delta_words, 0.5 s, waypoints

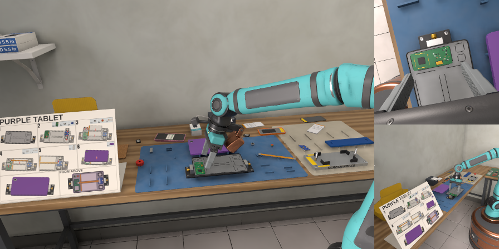R 45 550 846, -31 95 -2, -9 0 100, 82. Base. Camera 614, -2 43 90, 100 5 0

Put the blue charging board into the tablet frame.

R right 199 up 22 away 64 tipaway 1 ccw 6 tipright 9 close 35 B500500500
